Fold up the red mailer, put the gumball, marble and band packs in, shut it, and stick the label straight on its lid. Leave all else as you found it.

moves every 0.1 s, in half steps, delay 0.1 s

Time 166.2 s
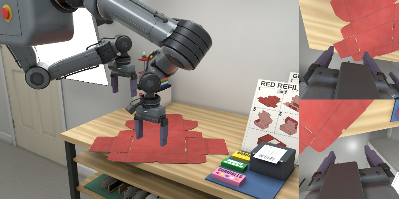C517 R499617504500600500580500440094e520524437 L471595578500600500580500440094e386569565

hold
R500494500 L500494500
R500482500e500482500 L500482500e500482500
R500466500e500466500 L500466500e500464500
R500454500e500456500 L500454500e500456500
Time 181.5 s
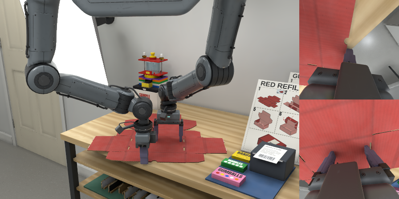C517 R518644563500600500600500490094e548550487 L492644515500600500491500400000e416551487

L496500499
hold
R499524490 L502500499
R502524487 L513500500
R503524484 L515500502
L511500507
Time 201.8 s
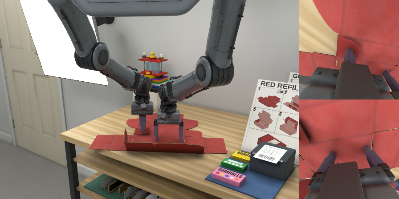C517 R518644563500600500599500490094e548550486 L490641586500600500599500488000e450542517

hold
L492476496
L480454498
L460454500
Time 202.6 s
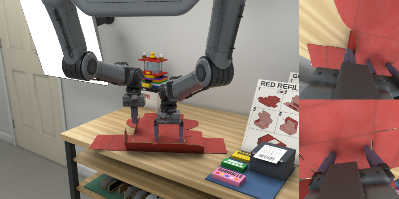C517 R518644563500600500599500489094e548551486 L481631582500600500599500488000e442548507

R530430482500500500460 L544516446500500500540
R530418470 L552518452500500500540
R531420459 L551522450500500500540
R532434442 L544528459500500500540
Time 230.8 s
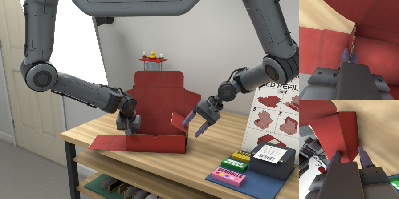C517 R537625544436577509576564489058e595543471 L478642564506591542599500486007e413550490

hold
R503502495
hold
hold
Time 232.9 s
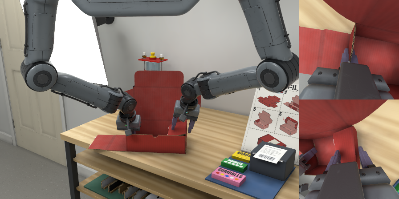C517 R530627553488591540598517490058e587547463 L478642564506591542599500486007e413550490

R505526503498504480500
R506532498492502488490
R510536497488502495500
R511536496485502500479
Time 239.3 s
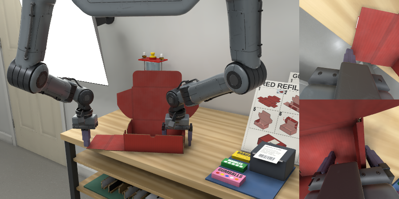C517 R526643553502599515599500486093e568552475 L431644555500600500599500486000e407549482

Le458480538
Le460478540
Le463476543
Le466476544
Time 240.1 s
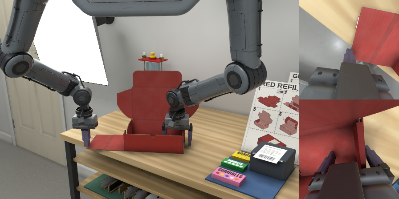C517 R526643553502599515599500486093e568552475 L431644555500600500599500486000e391539498

L503508503
L505504503
L505498503
L507490502502500499500
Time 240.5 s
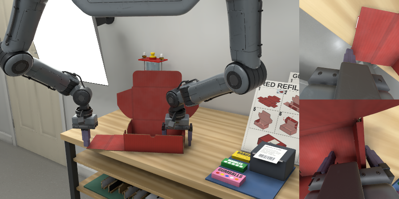C517 R526643553502599515599500486093e568552475 L431644555500600499599500485000e391539499

L506480500501500497500
L505474496501500496500
L507472496500500492500
L511470495497500490500
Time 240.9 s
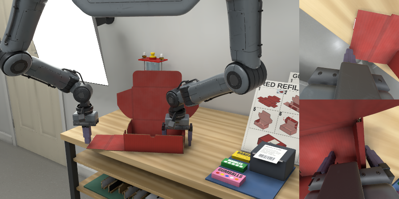C517 R526643553502599515599500486093e568552475 L432640556502600500599498485000e390539499

L511468496497500490500
L517468495499500490500
L523468493498500488500
L531472492498500486500
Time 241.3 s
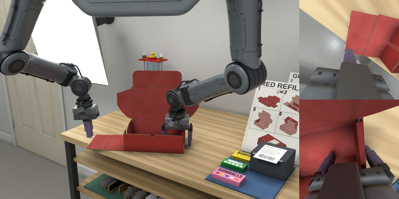C517 R526643553502599515599500486093e568552475 L435634556508600499599492485000e388538497

L538476494497500484500
L543482491497500482500
L546486492497500482500
L548494491497500482500
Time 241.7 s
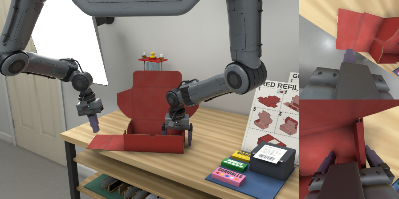C517 R526643553502599515599500486094e568552475 L443627554521598497597479486000e388538497

L546502492497500484500
L534516494499500490500
L516534497
L499546503501500502500
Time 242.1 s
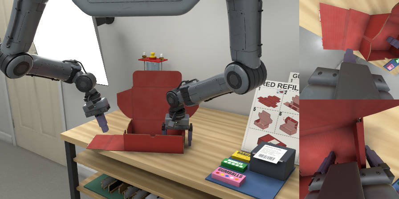C517 R526643553502599515599500486094e568552475 L453628553531595495594468486000e392540496

L487550511500500508500
L479548515502500514500
L478546511503500516500
L482538508503500516500
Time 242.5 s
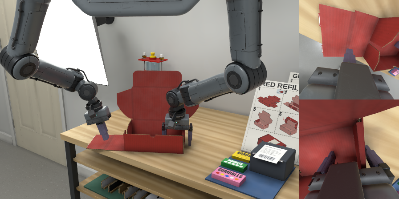C517 R526643553502599515599500486094e568552475 L451638555526596496595473486000e396542499

L491528505503500516500
L503516501503500516500
L512510498502500518500
L518508497503500516500
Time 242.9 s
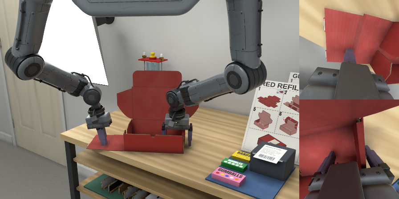C517 R526643553502599515599500486093e568551475 L449644557515599498598485486000e399543501

L524508497503500510500
R505522488498500492500 L526506496500500500500
L524500495499500490500
L515494495498500482500
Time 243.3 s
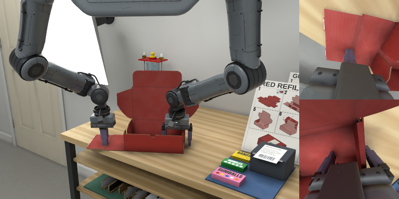C517 R526643553502599514599500486093e568552475 L451644557504600499599496486000e402544502

L503488495497500478500
L501482497496502474500
L505478496495502470500
L510476497496500468500
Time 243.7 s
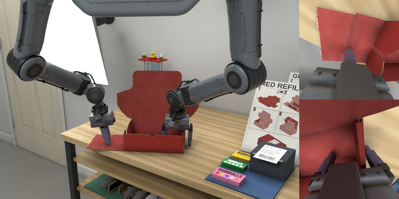C517 R526643553501599514599501486093e568552474 L453641556520598497597480486000e400543500

L513474494496498466500
L519470494495500464500
L525468494496500466500
L536470493494500468500
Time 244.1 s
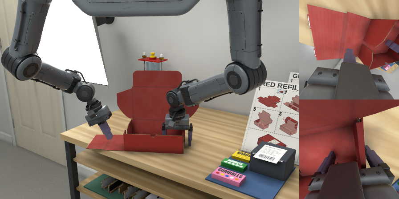C517 R526643553501599514599501486093e568552474 L457635556544590494589456487000e397542499

L547472489494500468500
L528474495496500474540
L485480498498500488540
L461480504499500498540
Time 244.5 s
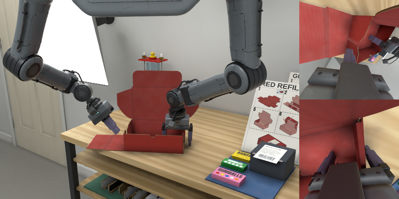C517 R526643553501599514599501486094e568552475 L464629555563577491577437489000e398543499

L471478501500500500540
L499484498500500500540
L527494492498500501540
L547500489500500500530
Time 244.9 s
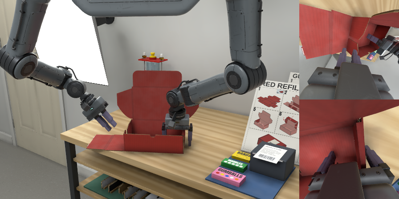C517 R526643553501599514599501486093e568552474 L460624556563577491576436489028e394541498

L553504490500500500500
L541504491
L520502496
hold
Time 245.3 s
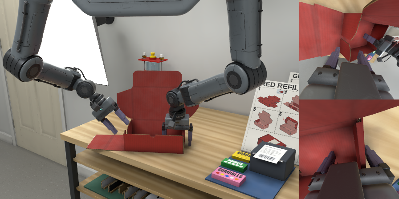C517 R526643553501599514599501486094e568552475 L470625554564577491576436489058e399544498

hold
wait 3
L496500499
hold
hold
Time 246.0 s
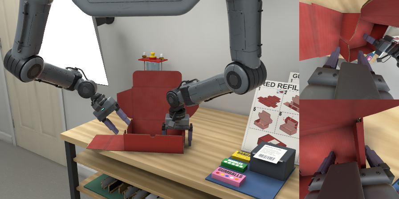C517 R526643553501599514599501486094e568552475 L470625554564577491576436489058e399544498

hold
L499470496500500500460
L497438497501500502460
L479424500502500512460e454476502
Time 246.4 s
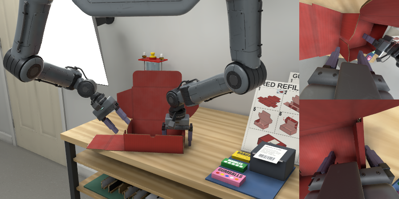C517 R526643553501599514599501486094e568552475 L470622554564577491576436489058e398543497

L462428499503500522500e433458521
L447450498503502529460e436452529
L439474498504500532468e449456531
L435488501505500536500e456456535
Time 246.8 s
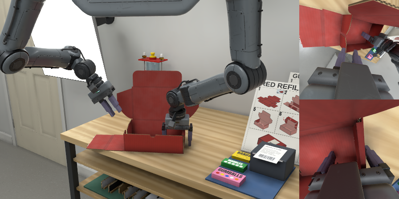C517 R526643553501599514599501486093e568551474 L464608554554584493583445488025e386536500

L433494500504500539500e463454541
L435494499503500537500e469454543
L435492499505502536500e476456543
L439494498504502534500e485464540
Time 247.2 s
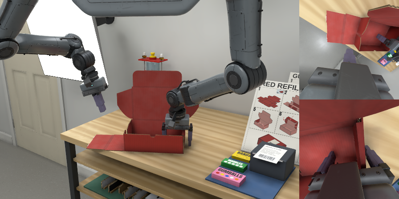C517 R526643553501599514599501486093e568552474 L449605555526596496596474486000e378526508

L445494498503500530500e494472535
L460494498503500524500e498480528
L470496499501500516500e500486519
L485500498500500508500
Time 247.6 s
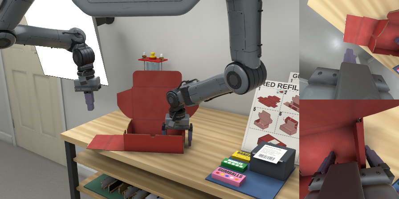C517 R526643553501599514599501486094e568552474 L438604555505600499599495485000e375519516

L494500500
hold
hold
L479516500e488484502
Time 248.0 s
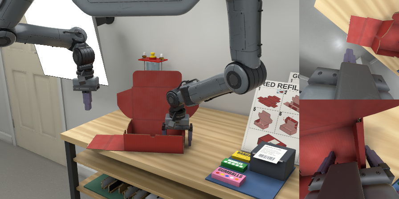C517 R526643553501599514599501486094e568552475 L435603555500600500599500485000e375518517

L459538502e480478496
L459564504
L479586500
L493596498
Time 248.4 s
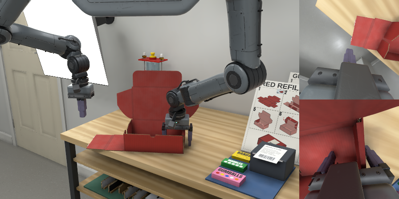C517 R526643553501599514599501486094e568551474 L429614556500600500599500485000e373516515

L497596497
L499592496
L499584496
L499568496
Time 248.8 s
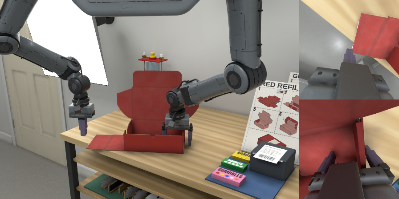C517 R526643553501599514599501486094e568551475 L428634556500600500599500485000e379524514

L499550498
L497530499
L501516496
L507504496
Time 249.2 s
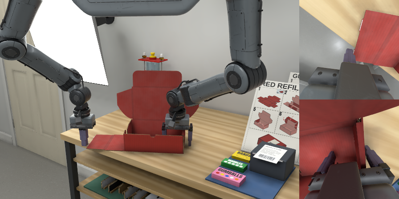C517 R526643553501599514599501486094e568551475 L428644556500600500599500485000e384529514

L513496496
L516494497
L520496496
L520494496
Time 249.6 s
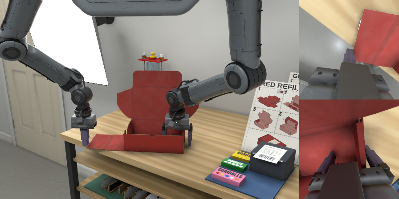C517 R526643553501599514599501486093e568551475 L429644556499600500599501485000e385529514

L520488496499500496500
L522480495498500494500
L522476495498500492500
L524474495498500488500
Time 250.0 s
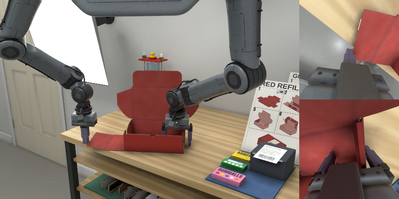C517 R526643553502599514599500486093e568551475 L430640556499600500599501486000e384529514

L525472494498500486500
L530468495498502486500
L532466494498502486500
L536468493497500484500
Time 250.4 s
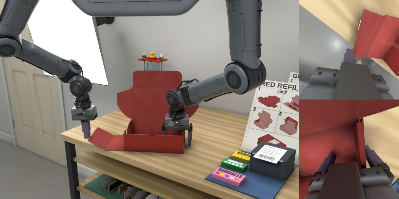C517 R526643553502599514599500486093e568551475 L432634556505600499599495485000e381526513

L539470492499500484500
L546474492498500482500
L550480491498500480500
L554486491497500478500
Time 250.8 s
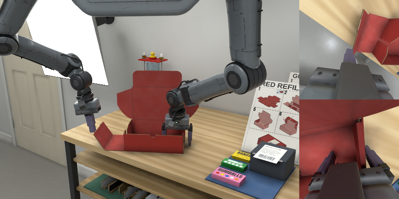C517 R526643553501599514599501486093e568551475 L440627555516599497598484486000e379525512

L556492491498500480500
L556500491498500482500
L548510491498500486500
L528528495500500492500
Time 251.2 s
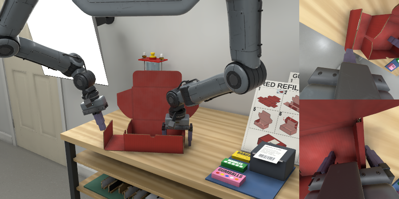C517 R526643553501599514599501486094e568551475 L451625553530595495594470486000e380526511

L509546501
L487560511500498508500
L485552513502498512500
L481548512503500516500
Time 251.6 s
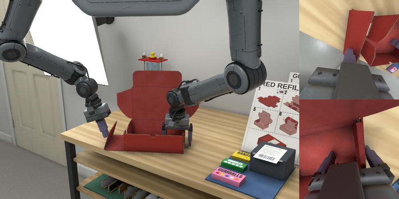C517 R526643553501599514599501486093e568552474 L452633554530595495594469486000e384530511

L478546509502500518500
L490538507501500516500
L499530504502500514500
L508518498503500516500e524508516
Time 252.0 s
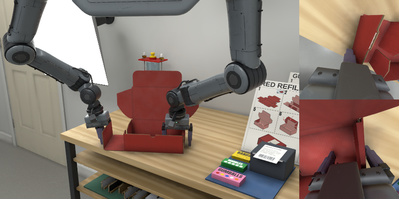C517 R526643553501599514599501486094e568551475 L449643557518598497597482485000e391533514

L515506495503500518500
L523504493502500514500
L527502494500500508500
L527500494499500496500
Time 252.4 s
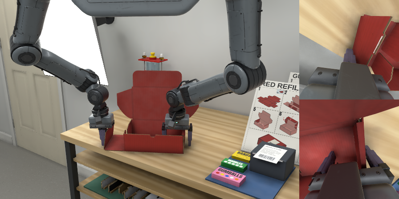C517 R526643553502599514599500486093e568552474 L449644557506600499599494485000e395534517

L527494494497500484500
L527488494497500478500
L527482494497500471500
L529480493496500466500
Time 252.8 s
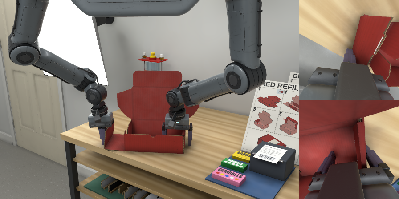C517 R526643553502599514599500486092e568552474 L450643557512599498598488486000e394534516

L531476492495500464500
L536472493494500460500
L539468492495500458500
L548466491496500459500
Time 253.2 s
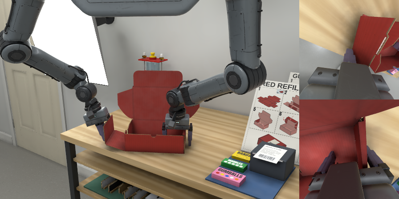C517 R526643553502599514599500486092e568552474 L451638557532595495594468486000e388532514

L558466490496500461500
L570470489496500461500
L570474489495500464540e509506501
L537482492497500476540e497496505
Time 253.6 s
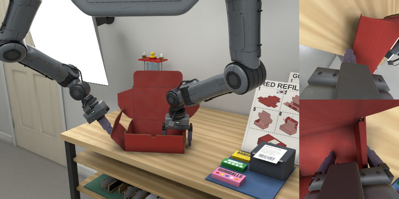C517 R526643553502599514599500486092e568551474 L458630556555583491582444488000e385531511

L495490497500500492540
L467480502501500497540
L479476500501500497540
L513486496500500500540
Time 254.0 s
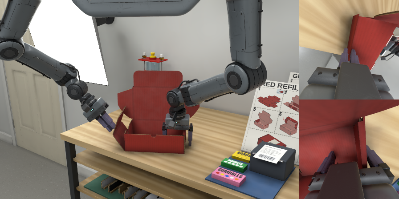C517 R526643553502599514599500486093e568552474 L459625556563577490576436488019e382529512

L537496492500500500532
L551502490
L551504490
L531504492
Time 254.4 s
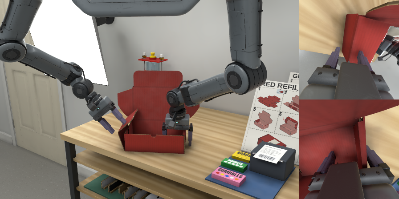C517 R526643553502599514599500486093e568552474 L466624555564577491576436488058e384530511

L509502495
hold
hold
L513498507508496506500
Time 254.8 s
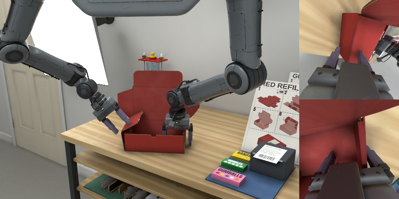C517 R526643553502599514599500486093e568552474 L470625554564576491576436488058e386531511

L528496516520492510500
L533496519526490517500
L526500515526490521500
L518502509521492521500
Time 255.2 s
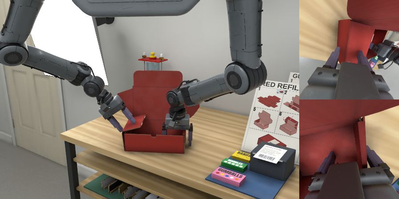C517 R526643553502599514599500486093e568552474 L475624557558581503581443485058e386533509

L511504503516494518500
L507504502513496515500
L507506502513496515500
L505506503513496515500
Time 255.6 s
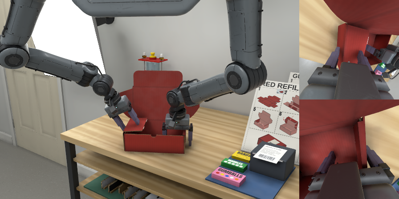C517 R526643553502599514599500486093e568552474 L478624559545587518589458481058e388535507

L504506501513496515500
L503506503513494515500
L503508503512494517500
L504512505512494524500
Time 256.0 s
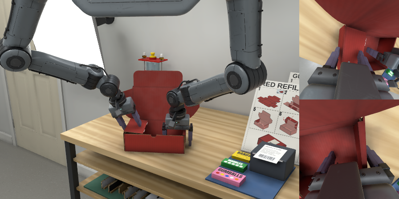C517 R526643553502599514599500486093e568552474 L480625560534590528594471481058e390537505

L505516509513494529500e535512518
L503520510513494529500
L500520508511494528497
L497526503502494520500
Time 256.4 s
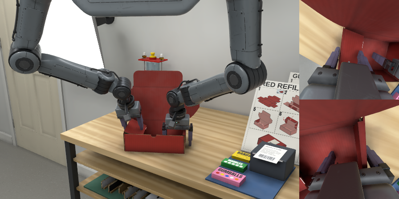C517 R526643553502599514599500486093e568552474 L481629562514591538598492484058e397539508

L496532501495496512490
L490536501490500507500
L489536499487500504480
L492536496484500503500
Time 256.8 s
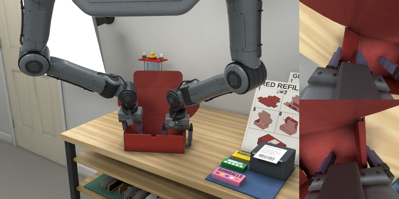C517 R526643553502599514599500486093e568551474 L479635563504594535599501486043e404542510

L496536495484500501490
L492532494487500500487
L494530494492500500490
L492522494496500501490
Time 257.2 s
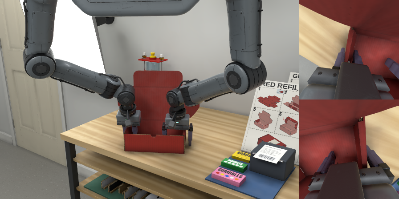C517 R526643553502599514599500486093e568551474 L477641563504597525599500486024e408544508

L492514494498500501490
L494510495500500500490
L496510495500500500492
L498508494500500500492
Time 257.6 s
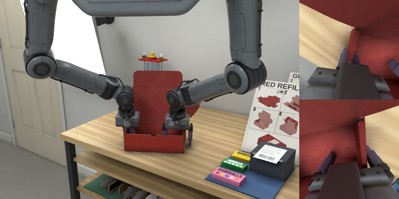C517 R526643553501599514599500486093e568552474 L476642563504597524599500486015e408544508

L498508494500500500493
L498508494500500500493
hold
hold
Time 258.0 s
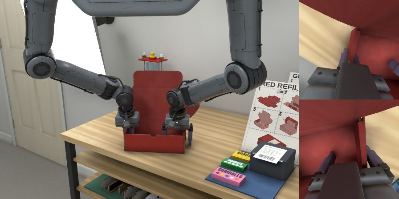C517 R526643553502599514599500486093e568552474 L476642563504597524599500486013e408544508

hold
hold
hold
hold
